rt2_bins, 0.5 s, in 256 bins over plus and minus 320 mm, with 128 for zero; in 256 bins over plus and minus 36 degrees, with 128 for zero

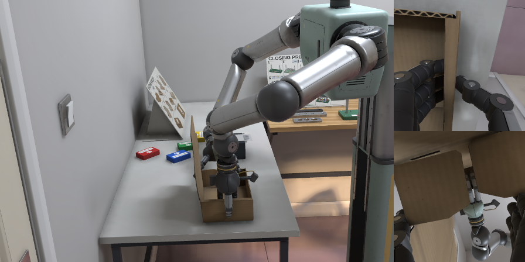R 458 -58 881, 8 97 -23, -97 13 19, 126, tips 0 -76 145, 23 75 146, 0 73 147, -23 74 146. L 458 179 839, 0 1 -100, 12 99 1, 4, tips 0 1 142, 23 -21 145, 0 -21 145, -23 -21 145. Base. Camera 657 1471 1598, -8 -94 -34, -99 11 -6

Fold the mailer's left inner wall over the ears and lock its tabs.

0 128 128 128 128 128 128 1 128 128 128 128 128 128 128 128 128 128 128 128 127 126 127 128 128 128 255 128 136 132 128 125 129 128 125 129 128 125 129 128 128 128
